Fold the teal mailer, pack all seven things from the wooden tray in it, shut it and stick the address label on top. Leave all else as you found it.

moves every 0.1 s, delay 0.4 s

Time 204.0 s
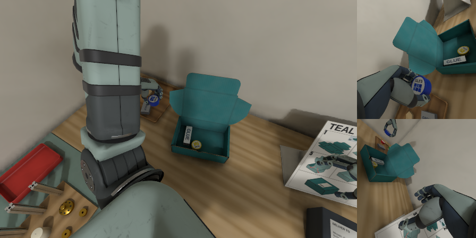C554 R601601277495597526479474594066t512500605i518579606m503578605r489579603e603545174 L480613354500600501411500454037t514486605i518435606m503438605r490442602e478513319 E548554

L543517486500518500500
L543517487500519499500
L543517487500519499500
L542517487500518500500
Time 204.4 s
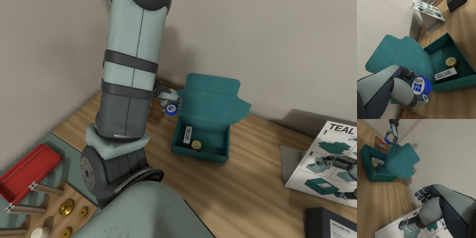C554 R600602277495597526479474594066t512500605i518579606m503578605r489579603e603545173 L499621348500600500402500481037t514486605i518435606m503438605r490442602e489518322 E548554

L542518487501518500500
L535523489501515499500t500486498m501502500e527524502
L524533492500510499500
L512542496500505499500
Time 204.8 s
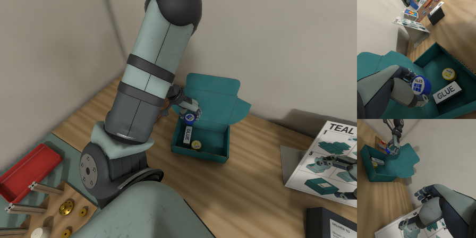C554 R600602277495597526479474594066t512500605i518579606m503578605r489579603e603545173 L516629343500600500400500506037t514486605i517435606m503438605r490442602e501525322 E548554

L503549499
L498543500
L498530500500500500500
L498517500t501493499i500506499m500501499
